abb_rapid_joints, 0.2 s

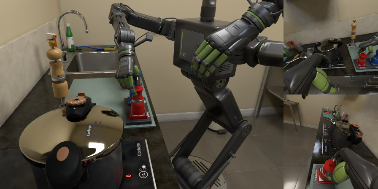R joints 109 18 -106 100 99 -36 42, 427 111 133, -25 23 -94, 69 73 -1, 15, tips 15 27 124, 15 67 125, 7 45 62, -10 42 56, -22 41 51. L joints 71 101 -33 115 115 -80 31, 335 370 298, 0 -38 -92, -100 0 0, 70, tips 15 -4 124, 21 -89 125, 4 -89 125, -13 -90 122, -27 -92 108. Torso joints 429. Base. Camera 747 791 487, -40 -80 -44, -89 45 0
T_ROB_R: MoveAbsJ [109.0,17.8,-106.4,99.9,99.1,-36.4,42.2], vmax, fine, tool0;
T_ROB_R: g_MoveTo 14.6;
T_ROB_R: Set_thumb [14.9,26.7,123.9];
T_ROB_R: Set_index [14.7,67.4,124.8];
T_ROB_R: Set_middle [6.6,45.3,62.4];
T_ROB_R: Set_ring [-10.0,42.4,56.2];
T_ROB_R: Set_little [-21.6,41.4,51.1];
T_ROB_L: MoveAbsJ [71.4,101.0,-32.7,115.4,115.1,-80.2,30.9], vmax, fine, tool0;
T_ROB_L: g_MoveTo 70.5;
T_ROB_L: Set_thumb [15.2,-3.7,124.4];
T_ROB_L: Set_index [20.8,-89.3,125.2];
T_ROB_L: Set_middle [4.0,-89.1,125.0];
T_ROB_L: Set_ring [-12.8,-89.8,121.8];
T_ROB_L: Set_little [-27.4,-92.0,108.2];
Set_torso [428.7];
Set_base [0.0,0.0,0.0];

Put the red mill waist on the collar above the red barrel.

T_ROB_R: MoveAbsJ [109.0,17.8,-106.4,99.9,99.2,-36.5,42.2], vmax, fine, tool0;
T_ROB_R: g_MoveTo 0.0;
T_ROB_R: Set_thumb [15.4,32.7,122.4];
T_ROB_R: Set_index [15.7,60.4,123.3];
T_ROB_R: Set_middle [6.6,45.0,62.8];
T_ROB_R: Set_ring [-10.2,42.6,55.8];
T_ROB_R: Set_little [-21.2,41.4,51.2];
T_ROB_L: g_MoveTo 70.8;
T_ROB_L: Set_thumb [15.4,-3.2,124.4];
T_ROB_L: Set_index [20.9,-89.2,125.2];
T_ROB_L: Set_middle [4.0,-88.9,125.0];
T_ROB_L: Set_ring [-12.8,-89.7,121.8];
T_ROB_L: Set_little [-27.4,-92.2,108.6];
Set_base [0.2,0.2,0.0];
